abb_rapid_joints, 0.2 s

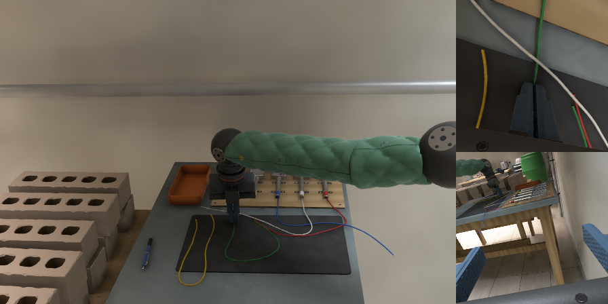R joints -26 13 -11 121 88 -41 100, 474 -50 931, 56 83 -7, 83 -56 -3, 110. L joints 25 48 -14 56 59 -75 129, 761 790 837, 16 -10 -98, -54 -84 0, 1. Torso joints 902. Camera -309 1452 1544, 79 -48 -39, -54 -84 -5
T_ROB_R: MoveAbsJ [-26.0,13.2,-10.9,120.8,87.8,-40.6,100.0], vmax, fine, tool0;
T_ROB_R: g_MoveTo 110.0;
T_ROB_L: MoveAbsJ [25.4,48.4,-14.3,56.0,58.6,-75.2,129.1], vmax, fine, tool0;
T_ROB_L: g_MoveTo 1.3;
Set_torso [901.9];

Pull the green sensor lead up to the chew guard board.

T_ROB_L: MoveAbsJ [26.6,47.9,-14.7,55.6,58.0,-75.7,129.4], vmax, fine, tool0;
T_ROB_L: g_MoveTo 0.0;
